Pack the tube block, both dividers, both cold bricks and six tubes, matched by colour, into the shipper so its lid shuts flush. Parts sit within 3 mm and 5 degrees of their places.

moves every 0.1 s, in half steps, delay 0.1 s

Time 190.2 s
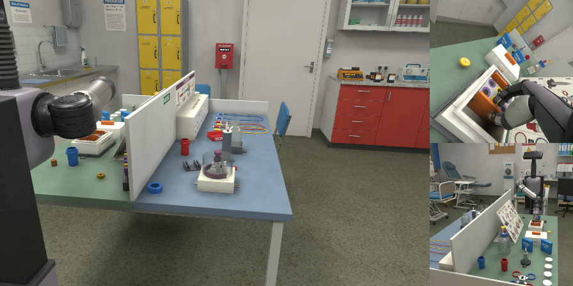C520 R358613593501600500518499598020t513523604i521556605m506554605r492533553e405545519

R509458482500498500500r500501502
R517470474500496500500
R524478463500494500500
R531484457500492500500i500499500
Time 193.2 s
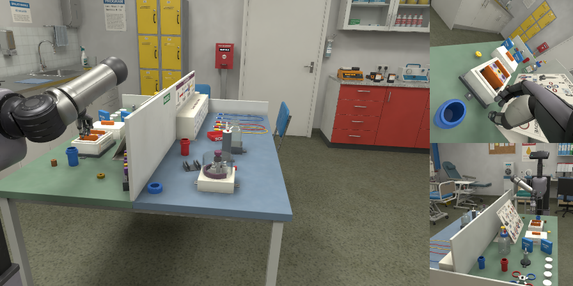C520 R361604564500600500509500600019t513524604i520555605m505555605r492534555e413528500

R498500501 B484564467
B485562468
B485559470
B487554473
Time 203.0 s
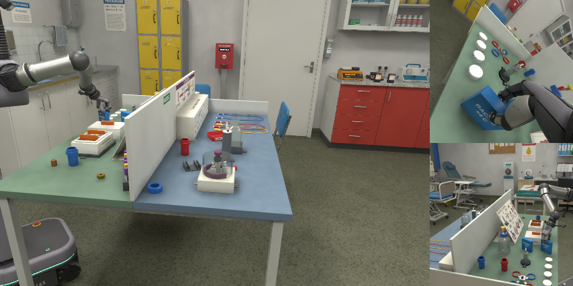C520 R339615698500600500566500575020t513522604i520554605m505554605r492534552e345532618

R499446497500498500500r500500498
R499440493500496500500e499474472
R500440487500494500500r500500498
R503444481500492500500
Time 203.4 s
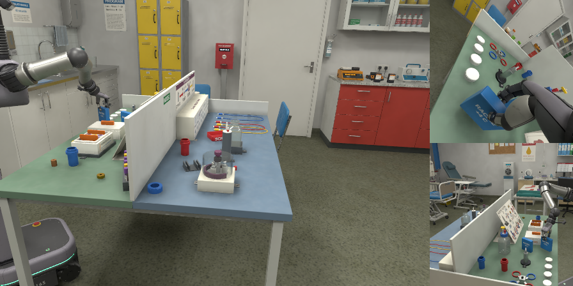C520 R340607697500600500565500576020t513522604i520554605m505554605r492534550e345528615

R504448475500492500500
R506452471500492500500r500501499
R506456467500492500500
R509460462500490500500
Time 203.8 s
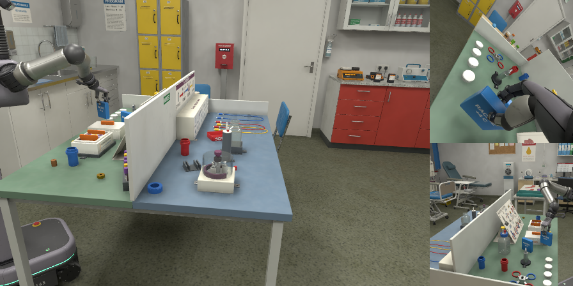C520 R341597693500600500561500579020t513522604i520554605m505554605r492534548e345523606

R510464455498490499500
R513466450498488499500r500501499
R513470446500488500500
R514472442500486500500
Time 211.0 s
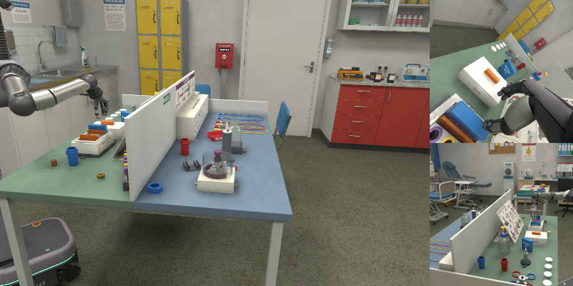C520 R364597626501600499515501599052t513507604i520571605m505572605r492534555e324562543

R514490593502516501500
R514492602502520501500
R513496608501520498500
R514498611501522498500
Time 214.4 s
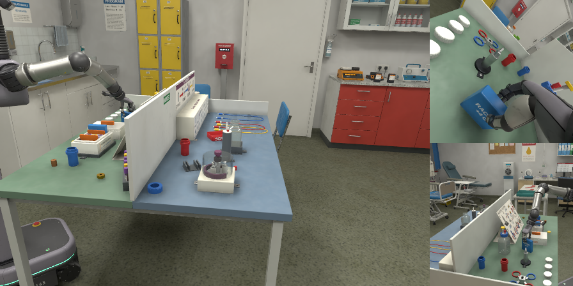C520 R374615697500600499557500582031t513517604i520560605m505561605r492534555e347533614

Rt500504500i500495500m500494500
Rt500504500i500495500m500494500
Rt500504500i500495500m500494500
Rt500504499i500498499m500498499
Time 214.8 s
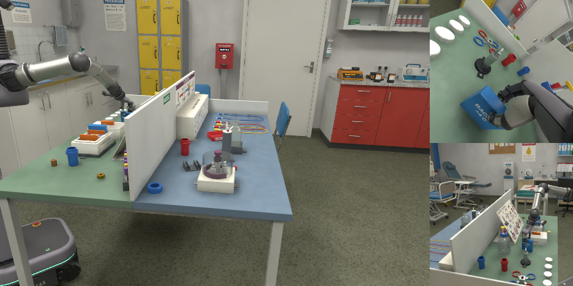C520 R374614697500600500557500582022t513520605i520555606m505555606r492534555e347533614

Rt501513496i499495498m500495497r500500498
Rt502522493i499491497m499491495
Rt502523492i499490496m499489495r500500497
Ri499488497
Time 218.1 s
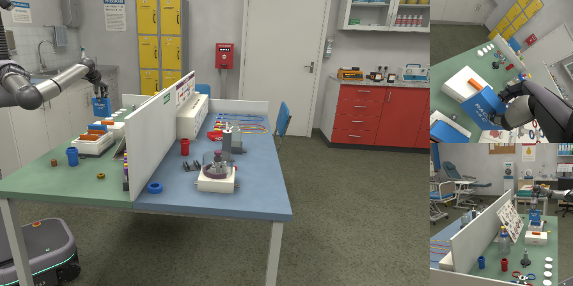C520 R363579622501600501522499598020t513522604i520554605m505554605r492536547e321568542

R480512379497488501500
R481516389497488501500
R485520404497490501500
R486522418
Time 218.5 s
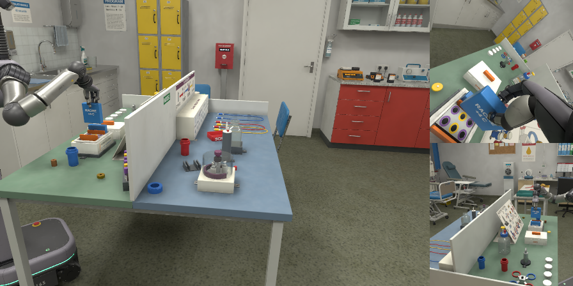C520 R359581604501600501515499599020t513522604i520554605m505554606r492536547e311578540

R490524434497496501500e457520491
R492528446497496501500t501522493m500489495e459508488
R494530463e465504489
R496530478
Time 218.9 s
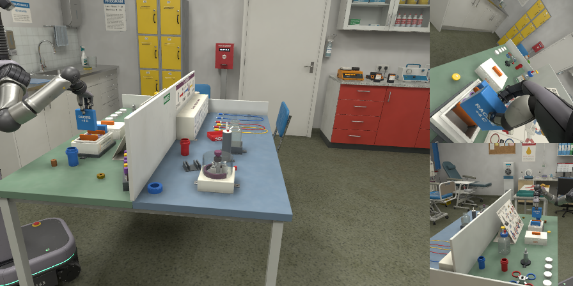C520 R357587590500600500511499599020t513522604i520554605m505554605r492536547e302583538

R498520490
hold
hold
hold
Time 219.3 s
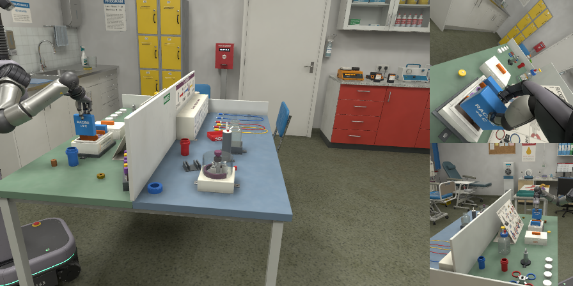C520 R357590588500600500511500599020t512522604i520554605m505554605r492536547e300583538

hold
hold
R498498504
R499498506
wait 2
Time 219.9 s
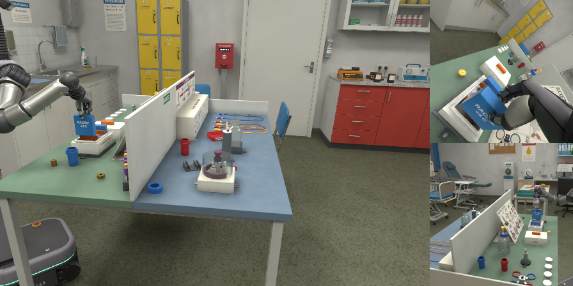C520 R357590588500600500511500599020t512522604i520554605m505554605r492536547e300583538

R499498502
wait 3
R498502504498498499500
R498506504
R498508504
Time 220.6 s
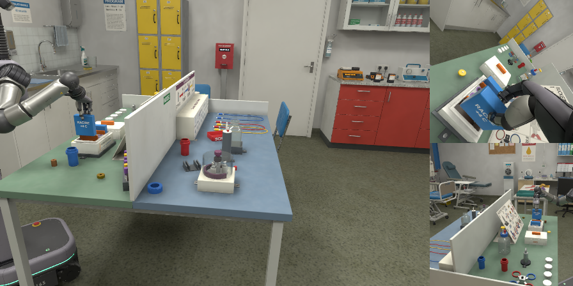C520 R357591588500600500511500599020t512522604i520554605m505554605r492536547e300583538

R498510504
R499510502
R499512502
R499512502
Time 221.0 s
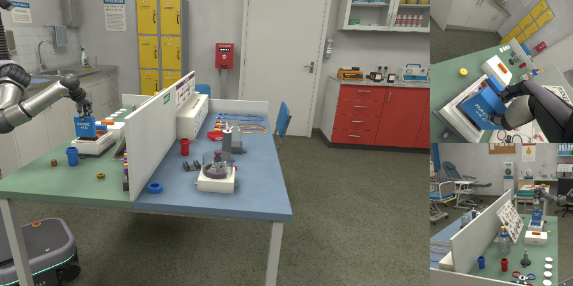C520 R357593588501600499510501599020t512522604i520554605m505554605r492536547e299584538

R499512502
R498512504
R499512502
R499512502
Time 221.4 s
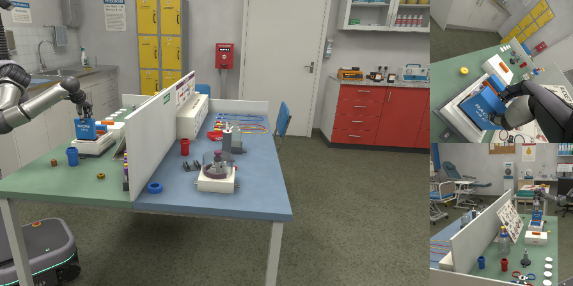C520 R357595588501600499510501599020t512522604i520554605m505554605r492536547e298584538

R499512502
R498512504
R498512504
R499512502
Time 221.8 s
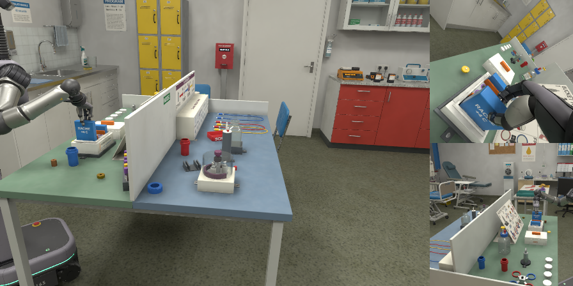C520 R357598588501600499510501599020t512522604i520554605m505554605r492536547e296585538

R499512502
R499510502
R499510502
R499512502
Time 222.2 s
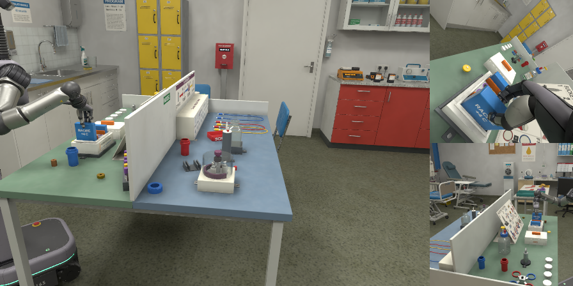C520 R357600588501600499510501599020t512522604i520554605m505554605r492536547e295585538

R499512502e495510504
R499512502
R501512503
R501512503
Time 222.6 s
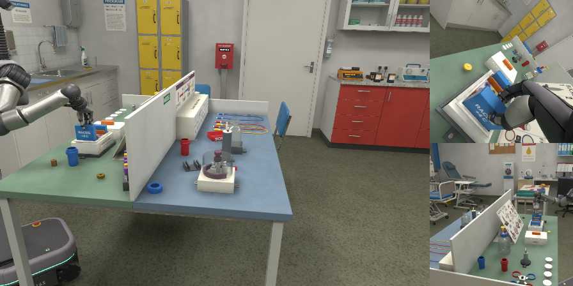C520 R357603588501600499510501599020t512522604i520554605m505554605r492536547e295587538

R499512502
R499512502
R498512504
R498510504
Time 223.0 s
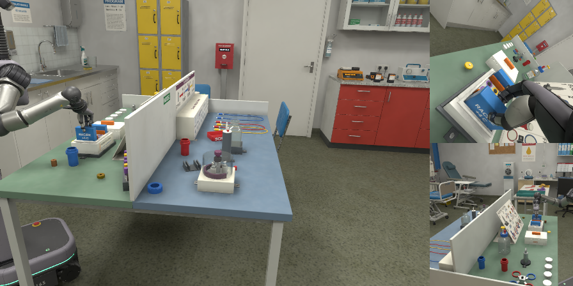C520 R357605588501600499510501599020t512522604i520554605m505554605r492536547e294587538

R499510502
R499510502
R499512502
R499512502
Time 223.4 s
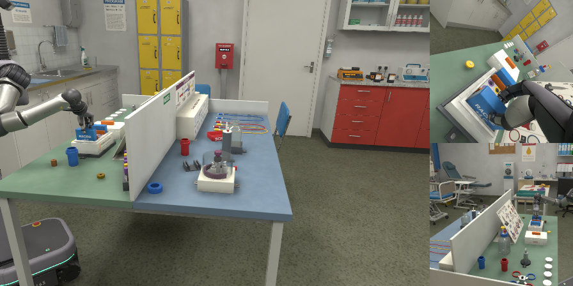C520 R357608588501600499510501599020t512522604i520554605m505554605r492536547e293587538

R499510502
R499508502
R499508502
R499508502
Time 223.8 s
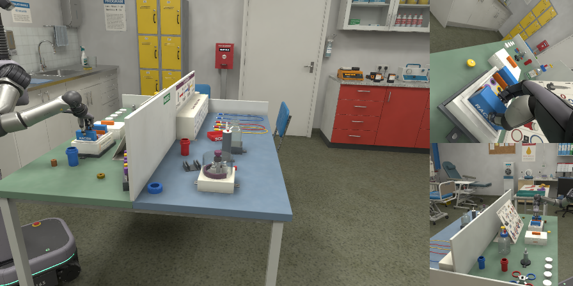C520 R357610588501600499510501599020t512522604i520554605m505554605r492536547e292588538

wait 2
R499498502t501519494i499491497m500491496
Rt501508498i500496499m500496498
Rt500499500i500501500m500501500
Rt500498500i500502500m500502500
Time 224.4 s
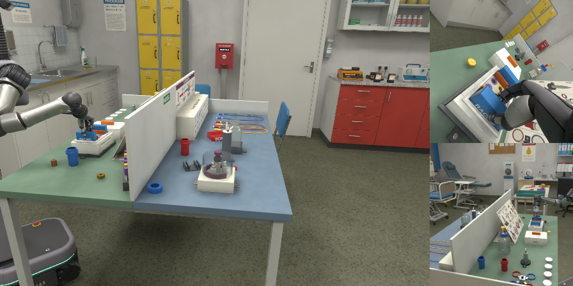C520 R357611588501600499510501599021t512521604i520554605m505554605r492536547e292588538

R499496502t500497500i500503500m500503500
R499494502t500496500i500504500m500504500
R499484502t500493500i500507500m500508500r500499503
R499474502t500496500r500498505e508500502
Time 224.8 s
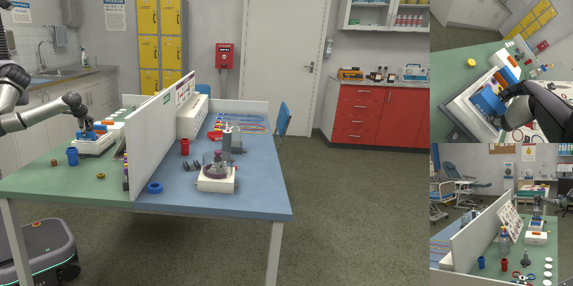C520 R357610588501600499510501599027t512518604i520557605m505557605r492536547e292588538

R501458503i500505500r500498506e514498503
R501448503i500502500r500499505
R501446503r500500504
R498452504
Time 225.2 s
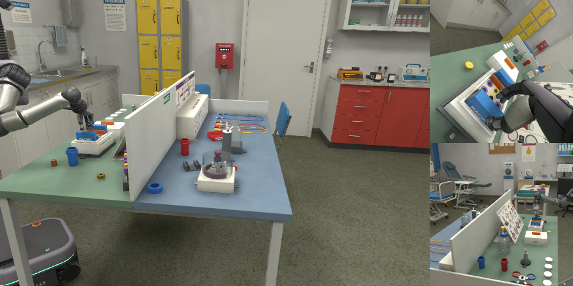C520 R357604588501600499510501599037t512514604i520564605m505564606r492534552e294587538

R499468502r500500502
hold
hold
hold
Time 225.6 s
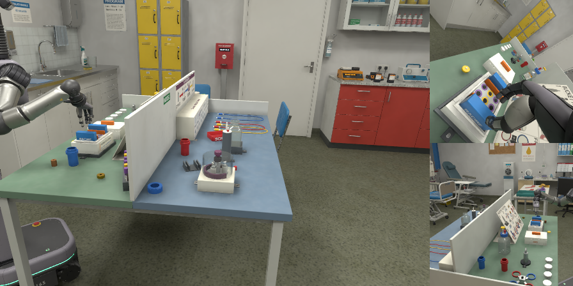C520 R357598588501600499510501599037t512514604i520564605m505564606r492534555e297585538

B500499500
B497493500
B493482500
B489469500
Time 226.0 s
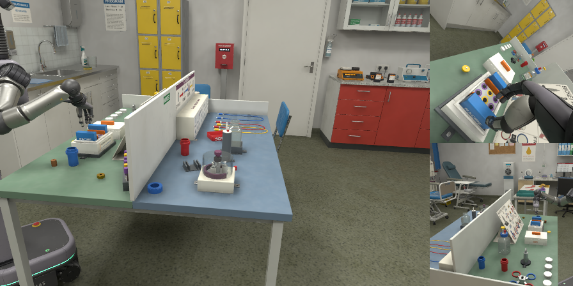C520 R358598586501600499510501599037t512514604i520564605m505564606r492534555e298585534

B485457499
B482448499
B480443499
B479442500
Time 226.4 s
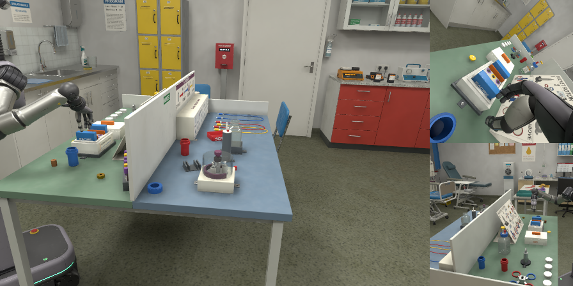C520 R366598563501600499510501599037t512514604i520564605m505564606r492534555e305585513

B479444500
R497498505 B481449499
B484456499
B488466500
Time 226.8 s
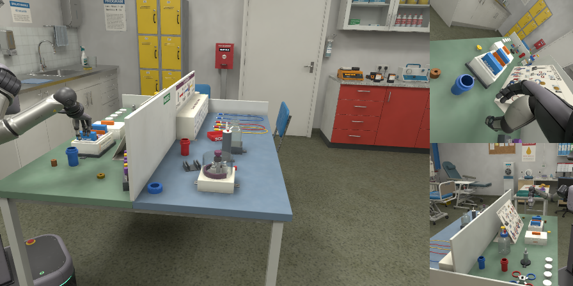C520 R373598540501600500511500599037t512514604i520564605m505564606r492534555e312585491

B493478500
B497491500
hold
hold
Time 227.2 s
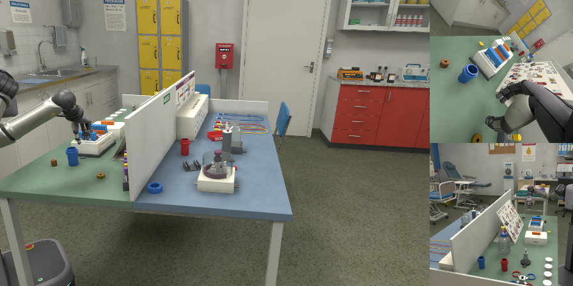C520 R375598535501600499511501599037t512514604i520564605m505564606r492534555e315585485

hold
hold
hold
hold
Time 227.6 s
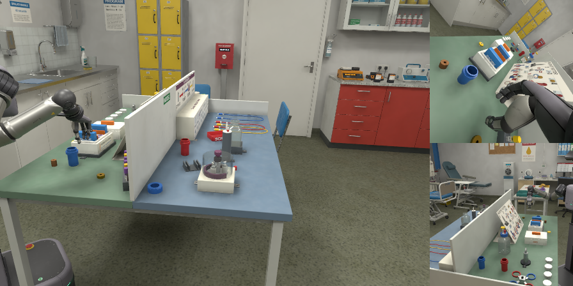C520 R375598535501600499511501599037t512514604i520564605m505564606r492534555e315585485

hold
R515502492500504500500t500499500i500502500m500501500
R534506482501508498500
R558508467502514496500
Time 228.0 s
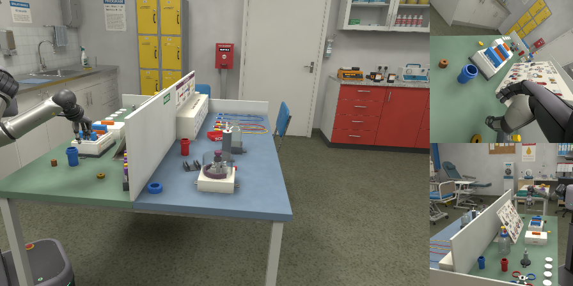C520 R378598534501600500512500599039t512514604i520565605m505565606r492534555e315585485

R572506461503520495500e521494502
R580504454502526492500e525494504
R583504453503532490500e524496506
R583506453501534489500e522494505
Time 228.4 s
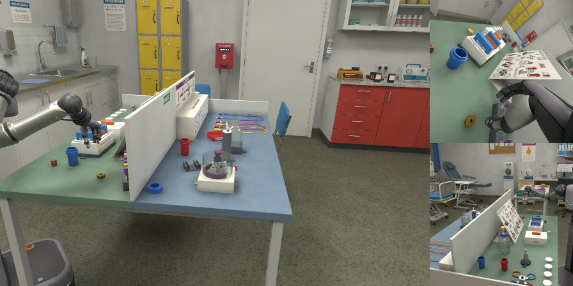C520 R389599527504600501524498597039t512514604i520566605m505565606r492534555e318584485

R580508454501534489500
R577510456501532489500
R574512457501530489500
R570516460501528489500
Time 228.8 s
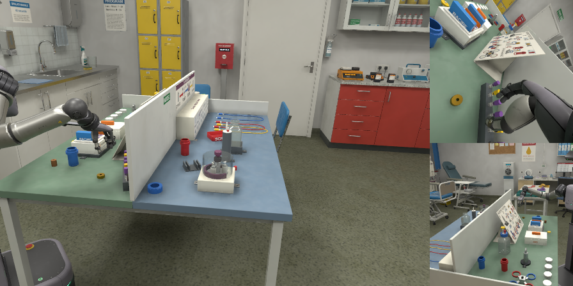C520 R405601518510599501545495589039t512514604i520566605m505565606r492534555e323581486

R567518462500526491500e525494508
R563520465499522493500e527494509
R559524468499518493500e528494510
R550524472498514495500
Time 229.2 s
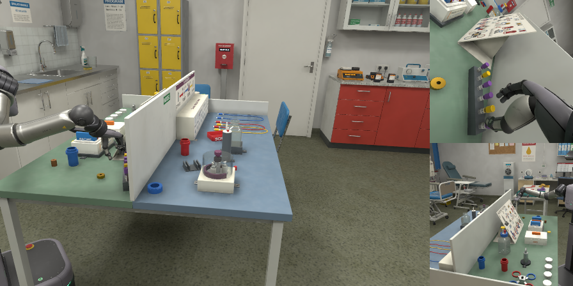C520 R417605511515599499556492582039t512514604i520566605m505565606r492534555e328580487

R541520476
R525512486
hold
R502500501
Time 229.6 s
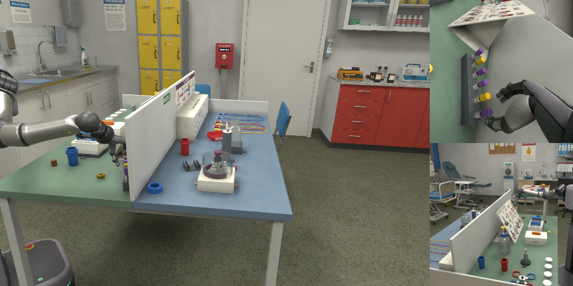C520 R423608508516599498559492580039t512514604i520566605m505565606r492534555e331578488

hold
hold
R505508498500502500500t500505500i500495500m500494500
R511518497
R512528495i500495500e507488499
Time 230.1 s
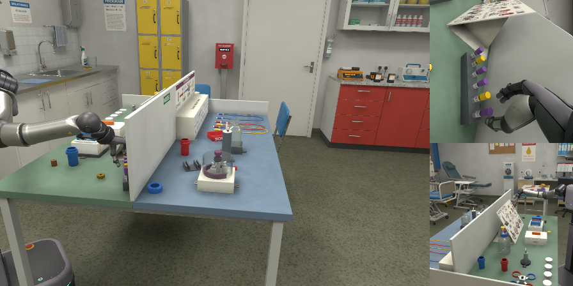C520 R423610507516599498560492580033t512516604i520562605m505561606r492534555e332578488

R508530497t500504500i500495500m500494500e504490497
R503532499t500504500i500495500m500494500
R500530500i500495500m500494500
R499518502501500498500t500504500i500495500m500494500
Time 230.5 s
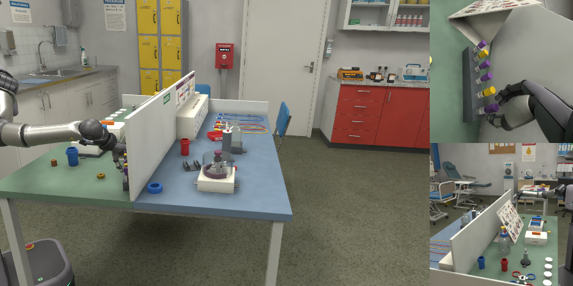C520 R425615507516599498560492580024t512520604i520557605m505556606r492534555e332577488

Rt500504500i500495500m500494500
Rt500504500i500495500m500494500
Rt500504500i500495500m500494499
Rt500504500i500495500m500494499
